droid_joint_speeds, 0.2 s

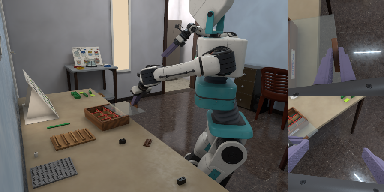R joints 73 124 -44 139 -74 62 32, 351 -401 377, 68 3 -73, -7 -99 -11, 128. L joints 75 -2 -100 76 -129 51 51, 526 -178 71, 43 -40 -81, -67 -75 2, 14. Torso joints 347. Base. Camera 190 1133 553, 19 -93 -30, -98 -20 1

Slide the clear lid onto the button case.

[0.01, 0.01, -0.01, 0.00, 0.00, 0.00, -0.01, 0.00, 0.08, 0.32, -0.01, -0.10, 0.30, -0.24, -0.46, 1.00, 0.000, 0.000, 0.000, 0.00]
